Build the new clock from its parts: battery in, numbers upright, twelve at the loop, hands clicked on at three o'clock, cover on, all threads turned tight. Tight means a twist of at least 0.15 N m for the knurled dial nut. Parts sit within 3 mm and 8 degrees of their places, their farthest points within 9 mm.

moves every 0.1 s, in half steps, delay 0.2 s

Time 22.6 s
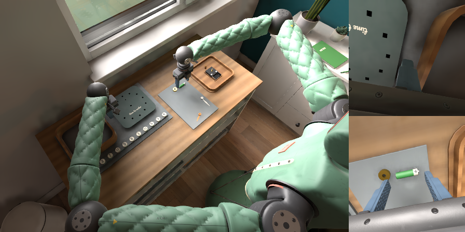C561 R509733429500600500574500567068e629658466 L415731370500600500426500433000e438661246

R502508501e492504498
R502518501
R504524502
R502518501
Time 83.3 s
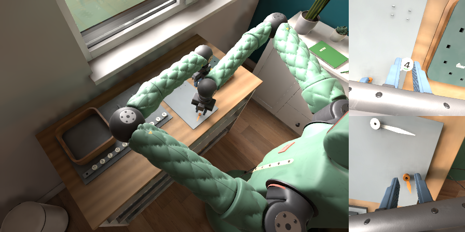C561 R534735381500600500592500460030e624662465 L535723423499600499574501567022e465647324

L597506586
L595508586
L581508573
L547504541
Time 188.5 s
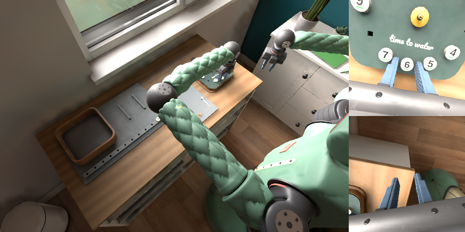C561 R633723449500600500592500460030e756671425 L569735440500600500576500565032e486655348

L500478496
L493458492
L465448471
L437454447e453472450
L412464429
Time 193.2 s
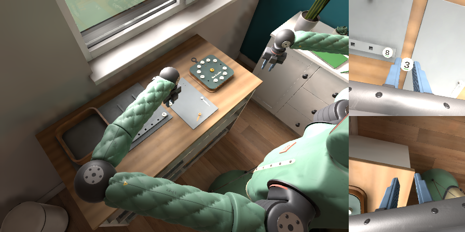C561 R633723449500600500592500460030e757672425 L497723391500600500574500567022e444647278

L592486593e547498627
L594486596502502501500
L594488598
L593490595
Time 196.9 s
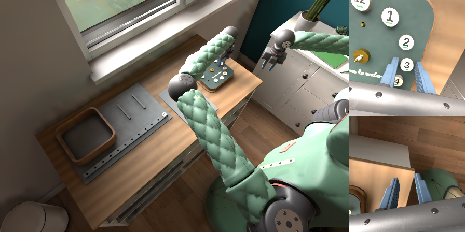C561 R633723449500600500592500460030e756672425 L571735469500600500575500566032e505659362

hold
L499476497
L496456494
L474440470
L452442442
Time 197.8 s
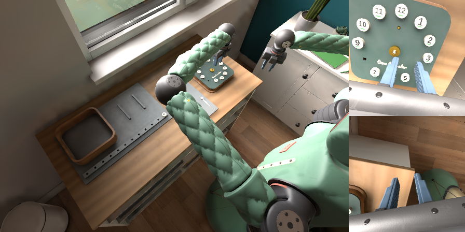C561 R632723448500600500592500460030e756672425 L558723455500600501575500566032e489649349

L415494403
L415496403
L413500403500498500500
L413500403e436498413
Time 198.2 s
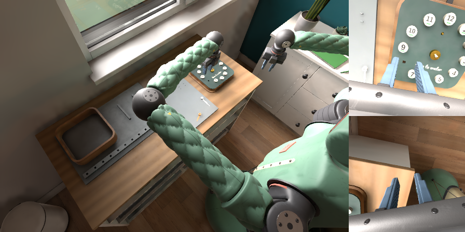C561 R633723449500600500592500460030e757672425 L540721436500600501575500566032e471647331

L415502403
L416500406
L414504405
L416504406
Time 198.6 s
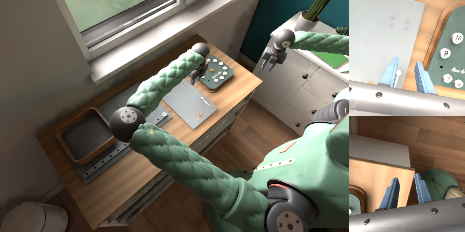C561 R633723448500600500592500460030e757671425 L522722417500600501575499566032e457646310

L415508403e457508401
L417510407e464506402
L416512406498498499500
L417516407
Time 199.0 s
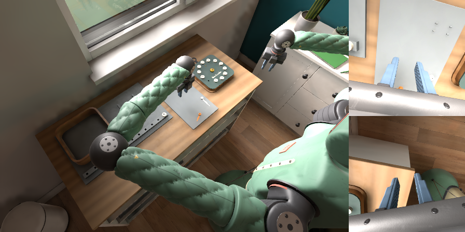C561 R633723448500600500592500460030e757672425 L504724398500600501575499566032e447647287

L421524413
L430530422e482522419
L453532445e489516447
L471528467
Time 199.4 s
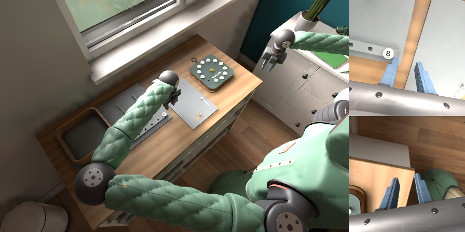C561 R633723448500600500592500460030e757672425 L488729381501600500574499567032e441651266

L489518486
hold
L501498498
hold
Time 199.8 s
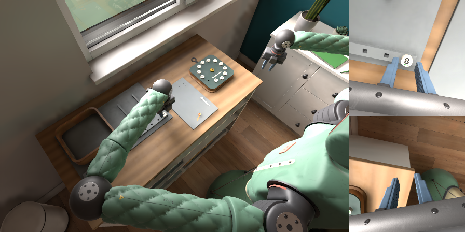C561 R633723449500600500592500460030e757672425 L484733377500600500574500567032e440652262

L501500498
L501510498
L502518496
L502516496
L499510497
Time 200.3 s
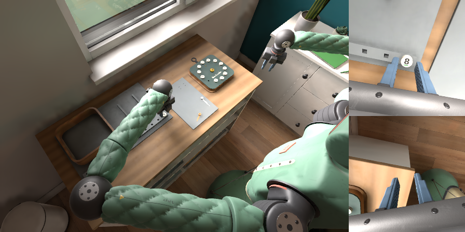C561 R633723449500600500592500460030e757672425 L484735377500600500574500567032e440653262

hold
hold
L502498496502500501467
hold
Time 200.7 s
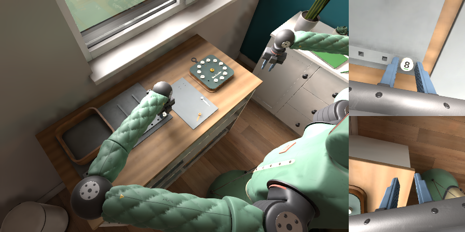C561 R633723449500600500592500460030e757672425 L484737377500600500574500567032e440654262

L501498498500500500500
hold
hold
hold
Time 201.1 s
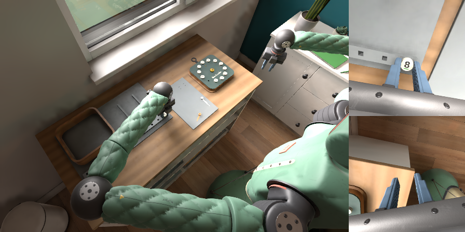C561 R633723448500600500592500460030e757672425 L485737377500600500574500567022e440654262

L501478498
L505460503
L529450524
L556454550
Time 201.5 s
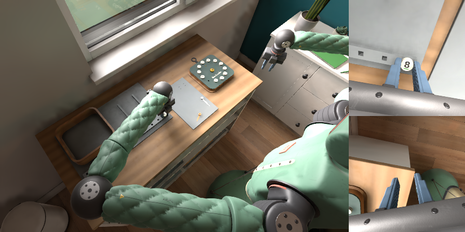C561 R633723449500600500592500460030e757672425 L485735377500600500574500567022e440653262

L577462571e522476605
L587474580
L589482580502502501500
L589488579
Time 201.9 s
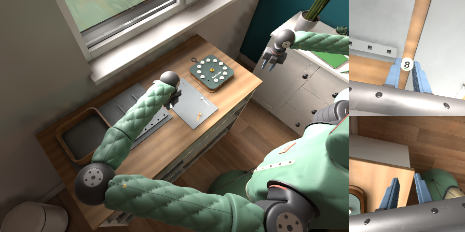C561 R633723449500600500592500460030e757671425 L497727389500600500574500567022e444648279

L589490580
L590494581e549504619
L589496583e553502615
L588496582500502500500e558504613
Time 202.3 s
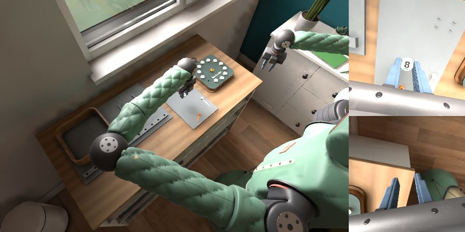C561 R633723449500600500592500460030e757671425 L515725405500600500575500567022e452647302

L589500580e564508611
L590504581
L584512576
L576518568
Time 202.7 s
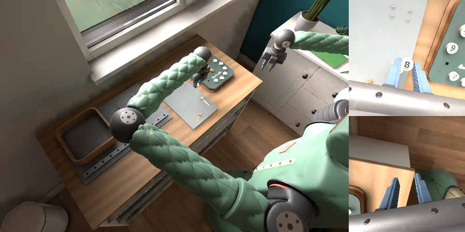C561 R633723449500600500592500460030e757671425 L534725423500600499575501566022e465647323

L552524546
L529524524
L510512507
L503502499
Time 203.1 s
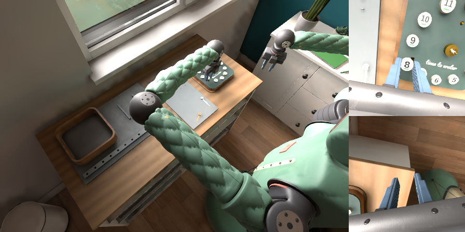C561 R633723449500600500592500460030e756671425 L548730435500600499575501566022e474651336

hold
hold
L501500498
L502504496500502500500
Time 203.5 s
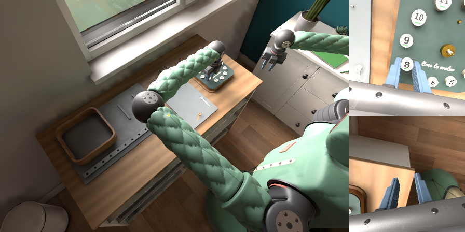C561 R633723448500600500592500460030e757671425 L549731436500600500575500566022e474652336

L502512496
L502520496
L501524498
L501522498
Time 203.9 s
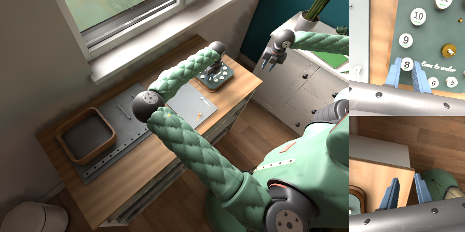C561 R633723449500600500592500460030e757671425 L549733436500600500576500565022e475653337

L499516497
hold
L499504497
L499498497
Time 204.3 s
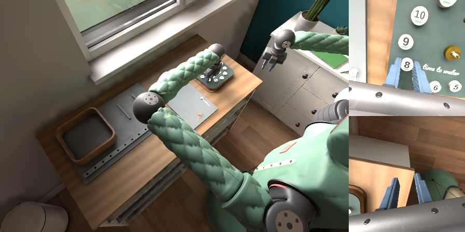C561 R633723448500600500592500460030e756671425 L549735436500600500576500565023e475654337

hold
hold
hold
L501496498502500501510
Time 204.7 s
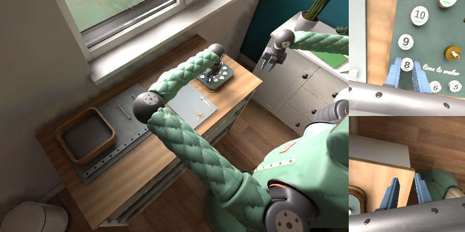C561 R633723449500600500592500460030e756671425 L549735436500600500576500565022e474654337

hold
hold
hold
hold
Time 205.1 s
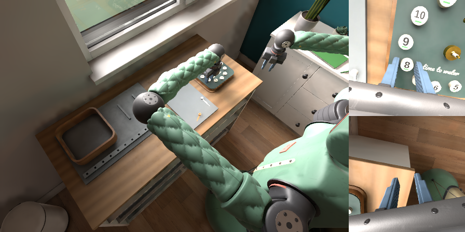C561 R633723449500600500592500460030e756671425 L549735436500600500576500565032e474654337

hold
L498476495500500500467
L491456491
L460446473
L424450450
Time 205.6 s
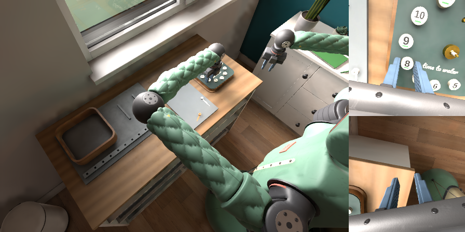C561 R633723449500600500592500460030e756671425 L548731435500600500576500565022e474652336

L397456433500498500500
R495496496 L391466430
R484498486 L388476428e444492411
R468498474 L389480429e448494408
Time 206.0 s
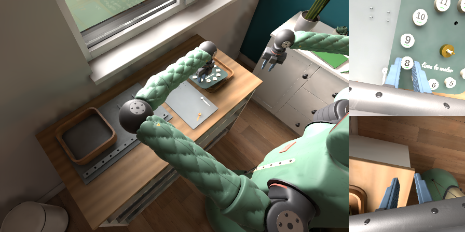C561 R632723448500600500592500460030e756671425 L530723424500600500576500565022e462648319

R440498457 L389482429e451496405
R419500441 L390484427e457502407
R405500430 L388486428e461504407
R399500427 L388486427e466504407
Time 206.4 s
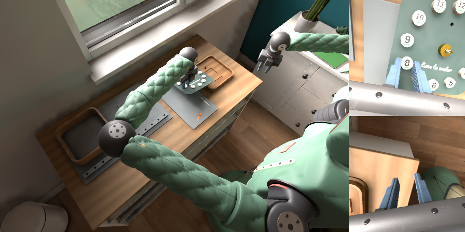C561 R621723441500600500592500460030e747669435 L507720410500600500576500565022e451646298

R398500425 L390488427
R398502425 L388488427500498500500
R398502425e356478574 L388488427
R398502425e348478567 L389488429
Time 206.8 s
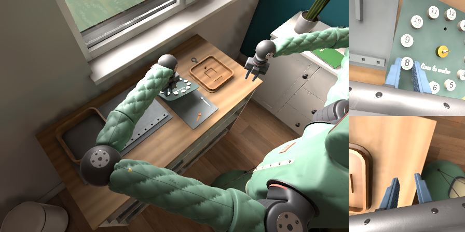C561 R600724426500600500592500460030e723665451 L484719396500600500575500566022e444646277

R400502425e348478558 L389488429
R398504425e341486550 L388490427
R399504427e339488538 L388490427
R397506426e336488530 L388490427
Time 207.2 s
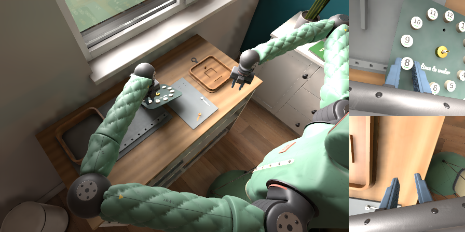C561 R579725412500600500592500460030e693660464 L461717382500600500575500566022e440648258

R400506425 L390492427
R399506427 L389492429e499510440
R401510428 L390492427500498500500e500512447
R403514429 L392492428e501512454
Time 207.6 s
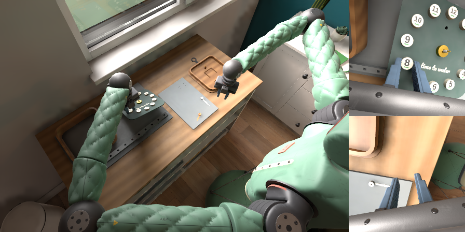C561 R557727397500600500592500460030e660658469 L437716368500600500575500566022e439649241

R408520431 L394492429e502514457
R417524437 L391492430e502510466
R441526455 L389494429e502512472
R468524474 L396498434e501516478
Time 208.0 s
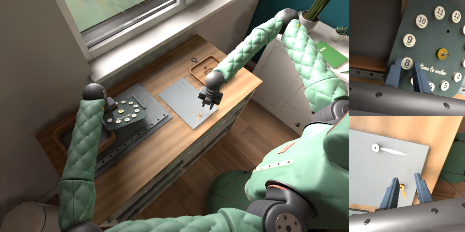C561 R538731384500600500592500460030e631659466 L414716353500600500575500566000e440651229

R490512493 L437498460e500508496
R500502500 L478496485e498506508
L504494502
hold
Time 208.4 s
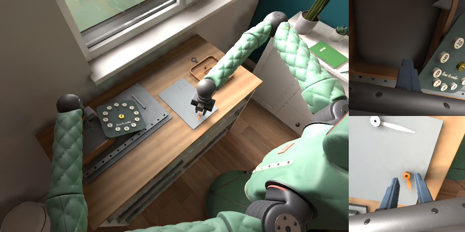C561 R533735380500600500592500460030e624661465 L399716345500600500575500566000e441652225

hold
R492480498501494503512 L489486491
R478462499500488504500 L472476479500498500500
R444454496501478507500 L442478458
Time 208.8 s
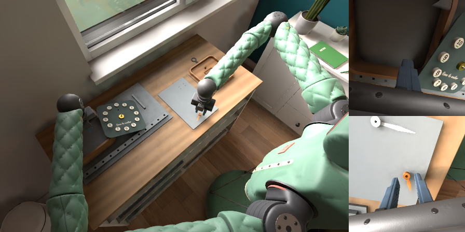C561 R532734380499600500592501461030e624660465 L398715344500600500575500567000e441652224

R411460492500472509500 L417492442500496500500
R382468490501468512500e418496473 L397506433500496500500
R371478489499470511500e413500469 L396516430500496500500
R369480488499468513500e409504463 L399522432499496502500
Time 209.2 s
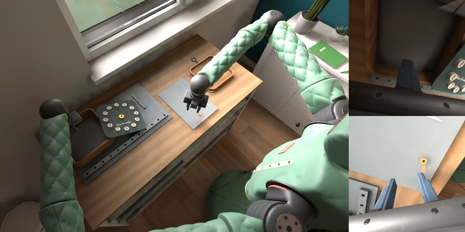C561 R516726379494600500598506479042e613657462 L382714334501600500573500568000e441653221

R372482487499470513500 L412528438501496503500
R371480489499470513500 L439528456
R371482489499470513500 L465526475499498502500e496514522
R373480490497470512500 L488514492e494508528
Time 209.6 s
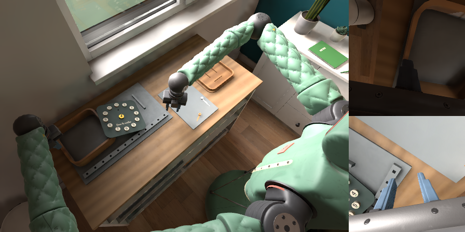C561 R488722377487599497599513500042e596657454 L363720321501600501571499570000e441657220

R369480488497468512500 Le495504524
R367480487497468512500
R368482485495470511500
R372482487494472513500
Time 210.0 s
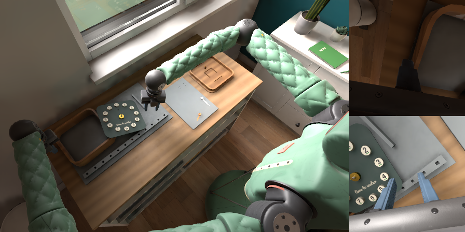C561 R461719375481598491595520522042e580660445 L361723320500600500571500570000e441656221

R378486488495472511500
R400502487496476509500
R431524488497484507500
R459538490
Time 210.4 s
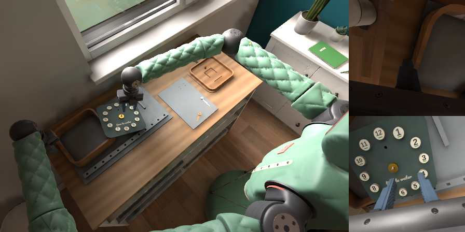C561 R436717373478596484588527539042e565664433 L361723320500600500571500570000e441656221

R480536491
R495522496
hold
hold
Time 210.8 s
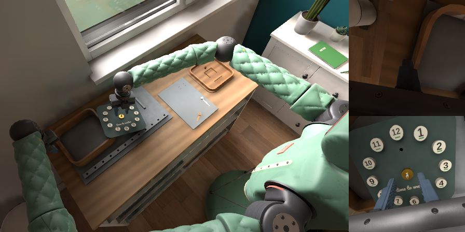C561 R430725371477596482586529541042e560669429 L361723320500600500571500570000e441656221

hold
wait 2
R506496501 L506496501
R508496502
hold
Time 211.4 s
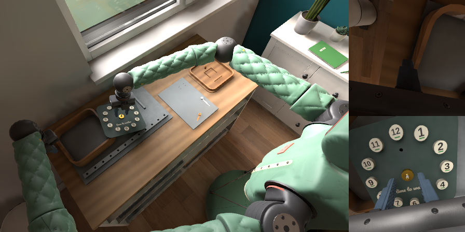C561 R430725371477596482586529541042e561669429 L362723320500600500571500570000e441656220

hold
hold
R498506499499510497500
R495516497495520496500
R494522495495518496500
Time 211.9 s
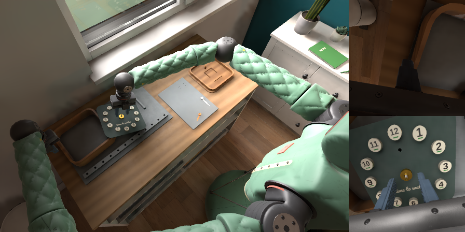C561 R430725371477596482587529541042e561669429 L362723320500600500571500570000e441656220

R495520496497512497500
R500514496
R501508498
hold
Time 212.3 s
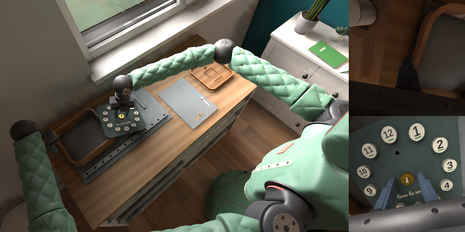C561 R428729370478596482592527530042e559671428 L362723320500600500571500570000e441656220

hold
R504496502499500502460
R504496502499500502460
R504496502500500500460
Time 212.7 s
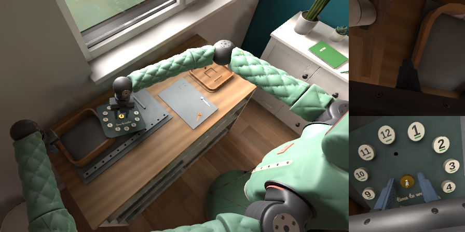C561 R428730370478596482592527530042e559672428 L362723320500600500571500570000e441656220

R503496499500500500475
hold
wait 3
R503488499
R503478499
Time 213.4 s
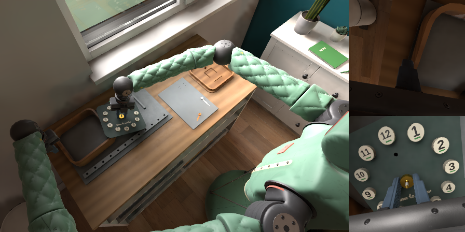C561 R428730370477596482591527530024e559672428 L362723320500600500571500570000e441656220

R503462499
R507448503503498499500
R525436514504494495500
R545434527505492494500
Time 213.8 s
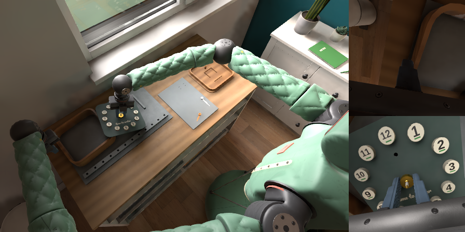C561 R429725370478596483591527530024e559669428 L362723320500600500571500570000e441656220

R568456544506490492500
R583480558506490492500
R592496564506490492500
R593500565505492494500e561494550 L502496501
